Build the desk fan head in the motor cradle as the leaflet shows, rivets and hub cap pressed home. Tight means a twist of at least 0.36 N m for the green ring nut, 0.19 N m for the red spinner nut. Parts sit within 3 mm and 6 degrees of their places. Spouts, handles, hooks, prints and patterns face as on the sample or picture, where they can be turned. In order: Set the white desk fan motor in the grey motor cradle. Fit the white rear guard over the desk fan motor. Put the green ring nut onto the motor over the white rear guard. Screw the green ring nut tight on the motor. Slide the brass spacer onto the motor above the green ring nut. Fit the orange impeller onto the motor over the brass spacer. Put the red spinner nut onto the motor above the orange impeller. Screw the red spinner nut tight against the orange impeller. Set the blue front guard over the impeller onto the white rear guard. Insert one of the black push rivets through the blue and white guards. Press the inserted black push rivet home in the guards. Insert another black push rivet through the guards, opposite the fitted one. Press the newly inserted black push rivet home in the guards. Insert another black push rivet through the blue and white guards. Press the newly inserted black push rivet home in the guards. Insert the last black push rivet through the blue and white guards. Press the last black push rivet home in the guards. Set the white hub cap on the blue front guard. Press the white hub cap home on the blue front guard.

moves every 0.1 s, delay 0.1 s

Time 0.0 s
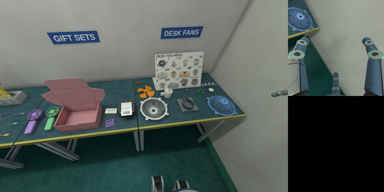C548 R646566309573564525557465425142t500418647i571541647m429541647e543504231

hold
B504501501
B514503504
B527506509
B539508513
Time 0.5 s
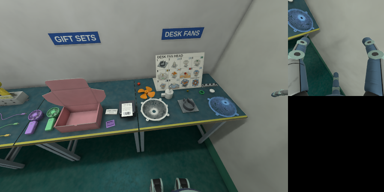C548 R646566309572564526557466425142t500418647i571541647m429541647e543504231

B549511516
B556512518
B560513520
B561513520
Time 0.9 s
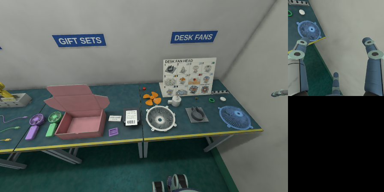C548 R646566309573564525557465425142t500418647i571541647m429541647e544504228

B556513518
B551512516
B542509514
B530506510
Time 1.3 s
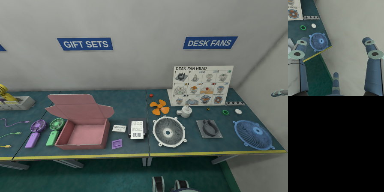C548 R646566309573564525557465425142t500418647i571541647m429541647e544504228

B517504506
hold
hold
hold
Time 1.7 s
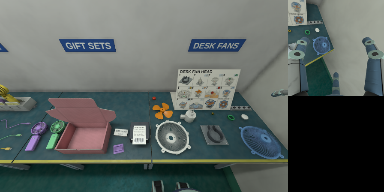C548 R646566309573564525557465425142t500418647i571541647m429541647e544504231

hold
hold
hold
hold
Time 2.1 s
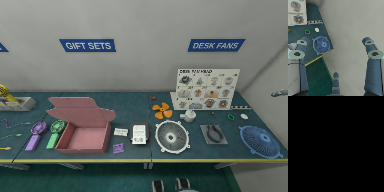C548 R646566309573564525557465425142t500418647i571541647m429541647e543504231

R498504504499499502500t500503500i497498500m503498500
R496509509498499503500t500512500i490494500m510494500
R492516517497498506500i490494500m510494500
R487522523495497509500t500510499i491495499m509495499
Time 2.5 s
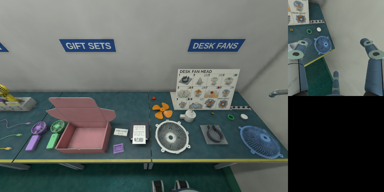C548 R645569312570567525559465427131t500426647i564537647m436537647e545504232

R481529530493495512500t500506500i491495500m509495500
R475535535492494514500t500505500i491495500m509495500
R471537537492493515500t500505500i496498500m504498500
R468536535492492515500t500507500i496498500m504498500
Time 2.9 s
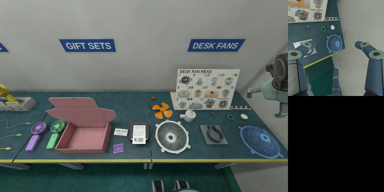C548 R635582325555581521570470435109t500435647i553531647m447531647e553504242

R464535533491491515500t500500501i495497500m505497500
R461535531491491515500t500511501i479488499m521488499
R458534530492491515500t500502500i500500499m500500499
R457532527492491515500t500502499i505503500m495503500
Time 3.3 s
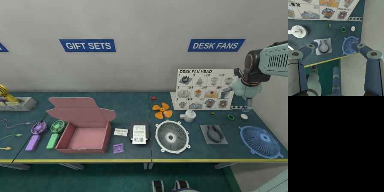C548 R618598339534593514583478448086t500443648i541524647m459524647e561507256

R454531524492490515500
R453531522493490514500
R456530519493491514500
R462530515493491513500
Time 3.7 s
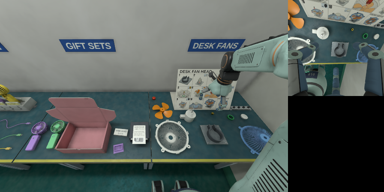C548 R597612350512599506592491463100t500442647i550529647m450529647e564512270

R471530510495494510500
R479529507498497506500
R489525503
R496521501
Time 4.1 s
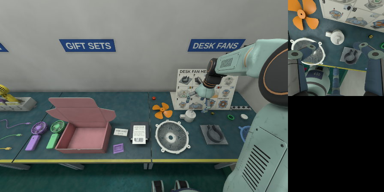C548 R585625353500600500596500470100t500442647i550529647m450529647e565518281

R500515500
R500510500
hold
hold
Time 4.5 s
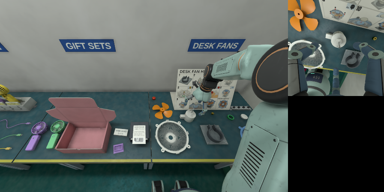C548 R585631354500600500595500470100t500442647i550529647m450529647e566520284

hold
R501500500
hold
hold
hold
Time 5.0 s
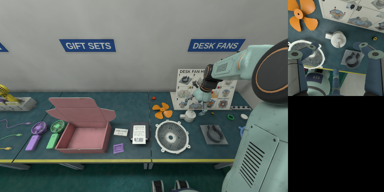C548 R585631354500600500595500470100t500442647i550529647m450529647e566520284

R500504500t500506500i496498500m504498500
R501510501
R503517503t500505500
R504523505i496498500m504498500
R504526505
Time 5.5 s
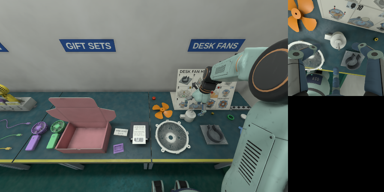C548 R586636354500600500595500470092t500447647i547527647m453527647e567522286

R504526504500500500500t500497500i500499500m500499500
R503525503t500507500i489494499m511494499
R501522502t500501500i499500500m501500500
R500520501t500509499i490495499m510495499
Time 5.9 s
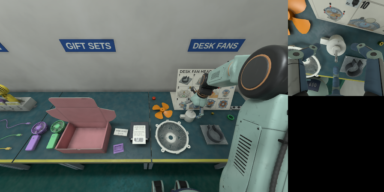C548 R587647356500600500595500470085t500448647i543525647m457525647e569527293

R500519500t500498500i504502500m496502500
R500519500
R500517500i506503500m494503500
R500513500
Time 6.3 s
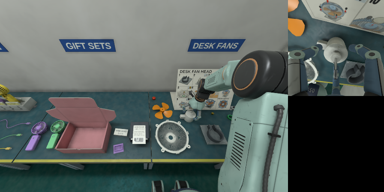C548 R587656356500600500595500470080t500451647i541524647m459524647e570532297

R500508500
R500504500
hold
hold
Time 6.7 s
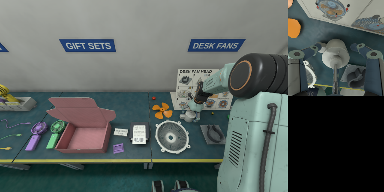C548 R587660356500600500595500470085t500449647i544525646m456525646e570534299

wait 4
Rt500505500i496497500m504497500
hold
Rt500505500i496497500m504497500
Rt500505500i496498500m504498500
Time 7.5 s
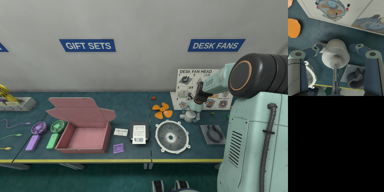C548 R587660356500600500595500470078t500453647i541523646m459523646e570534299

Rt500505500i496498500m504498500
Rt500505500i496498500m504498500
Rt500505500i496498500m504498500
Rt500505500i496498500m504498500
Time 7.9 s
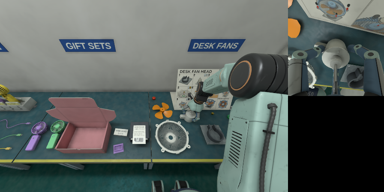C548 R587660356500600500595500470067t500459647i536521646m463521646e570534299

Rt500500499i496498500m500500501
Rt500507498i492495498m508495498
Rt500521494i475486491m526485491
Rt500533487i462478480m540477479
Rt500535485i459476477m542476476
hold
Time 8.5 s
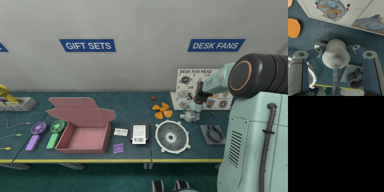C548 R587660356500600500595500470061t500463646i534519646m465520646e570534299

hold
R500495500500501500500m541475476
R500490499500504500500
R505483495500512500500
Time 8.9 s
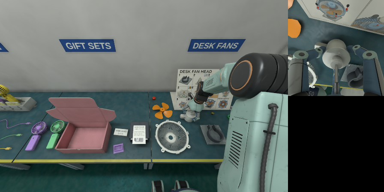C548 R587659356500600500595500469061t500463646i534519646m466520646e570533299

R511478489500522500500
R520477479500534500500
R528479470500543499500
R536484462500547499500
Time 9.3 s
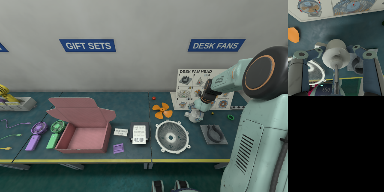C548 R594650350500600500575500434061t500463646i533520646m466520646e571527292

R541489457499550500500
R541493457499549500500
R539495459499546500500
R531498467499537500500
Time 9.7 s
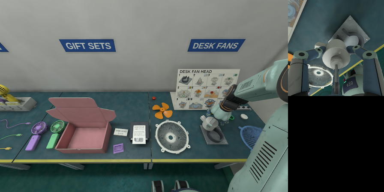C548 R611645331499600500511501401061t500463646i533520646m466520646e577521282

R523502476499527499500
R513505487499516499500
R506505494500507500500
R501503498500502500500
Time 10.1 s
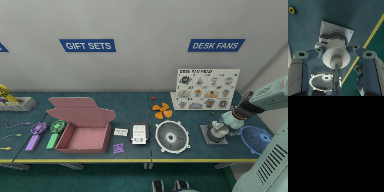C548 R620646322499600500475500403061t500463646i533520646m466520646e581520278

hold
hold
R500499501
Rt500533486i459477477
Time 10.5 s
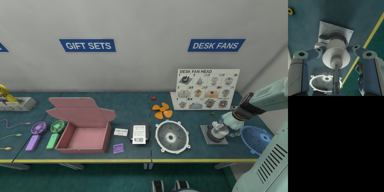C548 R620647322499600500474500403061t500463646i533520646m466520646e581520278

hold
hold
R501503500500499500500
R502506501
R502511501
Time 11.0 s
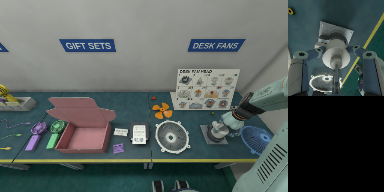C548 R620648322499600500475500403061t500463646i533520646m465520646e582520278

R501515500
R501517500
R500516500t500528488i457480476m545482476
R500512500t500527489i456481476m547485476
